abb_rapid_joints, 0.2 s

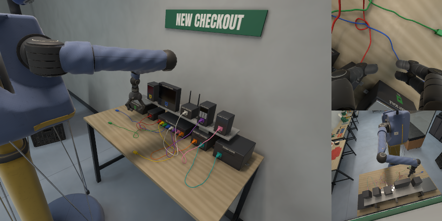R joints 88 19 -109 99 -71 -6 47, 706 9 100, 0 0 -100, -54 84 -1, 40, tips 0 -32 159, 15 30 160, -15 31 160. Torso joints 832. Base. Camera -145 -1050 787, 68 58 -45, 67 -74 6
MoveAbsJ [87.5,18.5,-108.8,98.9,-71.3,-5.9,47.4], vmax, fine, tool0;
g_MoveTo 40.0;
Set_thumb [0.0,-32.0,158.6];
Set_index [15.2,30.3,160.0];
Set_middle [-15.2,30.7,160.0];
Set_torso [832.3];
Set_base [0.0,0.0,0.0];

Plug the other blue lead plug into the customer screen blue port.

MoveAbsJ [87.4,13.1,-108.4,95.9,-71.5,-5.0,41.0], vmax, fine, tool0;
g_MoveTo 40.3;
Set_thumb [0.0,-32.0,158.7];
Set_index [15.2,30.4,160.1];
Set_middle [-15.2,31.6,159.9];
Set_base [0.1,0.1,0.0];
